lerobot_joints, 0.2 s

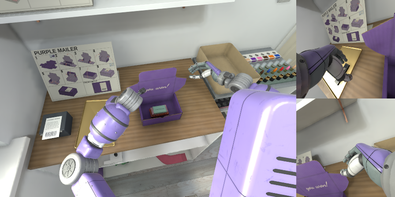R joints 101 60 -60 100 65 -31 78, 667 -176 1016, 35 78 -52, 94 -30 17, 26, tips 15 27 125, 21 67 126, 4 68 125, -13 67 121. L joints 102 37 -56 102 36 -115 85, 590 214 917, 0 0 -100, -71 -70 0, 48, tips 15 -15 124, 21 -78 126, 4 -78 126, -12 -78 121. Torso joints 321. Base. Camera 198 154 1548, 56 -13 -82, -22 -98 0
{"right_j1.pos": 101.4, "right_j2.pos": 59.6, "right_j3.pos": -60.3, "right_j4.pos": 99.8, "right_j5.pos": 64.8, "right_j6.pos": -31.2, "right_j7.pos": 78.4, "right_grip.pos": 27, "right_thumb_x.pos": 14.7, "right_thumb_y.pos": 26.6, "right_thumb_z.pos": 124.7, "right_index_x.pos": 20.9, "right_index_y.pos": 67.5, "right_index_z.pos": 126.0, "right_middle_x.pos": 3.7, "right_middle_y.pos": 67.6, "right_middle_z.pos": 125.4, "right_ring_x.pos": -12.5, "right_ring_y.pos": 67.5, "right_ring_z.pos": 121.5, "left_j1.pos": 102.1, "left_j2.pos": 37.0, "left_j3.pos": -56.1, "left_j4.pos": 102.0, "left_j5.pos": 36.0, "left_j6.pos": -115.1, "left_j7.pos": 84.5, "left_grip.pos": 50, "left_thumb_x.pos": 14.7, "left_thumb_y.pos": -14.9, "left_thumb_z.pos": 124.5, "left_index_x.pos": 20.9, "left_index_y.pos": -78.2, "left_index_z.pos": 125.6, "left_middle_x.pos": 4.3, "left_middle_y.pos": -78.4, "left_middle_z.pos": 125.7, "left_ring_x.pos": -12.5, "left_ring_y.pos": -78.5, "left_ring_z.pos": 121.1, "t1.pos": 320.9, "forward.pos": 0.0, "left.pos": 0.0, "turn_left.pos": 0.0}

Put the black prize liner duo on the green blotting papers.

{"right_j1.pos": 101.5, "right_j2.pos": 59.6, "right_j3.pos": -60.2, "right_j4.pos": 99.8, "right_j5.pos": 64.8, "right_j6.pos": -31.3, "right_j7.pos": 78.4, "right_grip.pos": 27, "right_thumb_x.pos": 14.7, "right_thumb_y.pos": 26.7, "right_thumb_z.pos": 124.7, "right_index_x.pos": 20.8, "right_index_y.pos": 67.5, "right_index_z.pos": 126.0, "right_middle_x.pos": 3.7, "right_middle_y.pos": 67.6, "right_middle_z.pos": 125.3, "right_ring_x.pos": -12.5, "right_ring_y.pos": 67.6, "right_ring_z.pos": 121.5, "left_j1.pos": 105.6, "left_j2.pos": 40.6, "left_j3.pos": -62.2, "left_j4.pos": 100.8, "left_j5.pos": 40.0, "left_j6.pos": -115.1, "left_j7.pos": 93.5, "left_grip.pos": 50, "left_thumb_x.pos": 14.7, "left_thumb_y.pos": -14.7, "left_thumb_z.pos": 124.5, "left_index_x.pos": 20.9, "left_index_y.pos": -78.1, "left_index_z.pos": 125.6, "left_middle_x.pos": 4.3, "left_middle_y.pos": -78.5, "left_middle_z.pos": 125.7, "left_ring_x.pos": -12.5, "left_ring_y.pos": -78.0, "left_ring_z.pos": 121.1, "t1.pos": 320.1, "forward.pos": 0.0, "left.pos": -0.1, "turn_left.pos": 0.0}
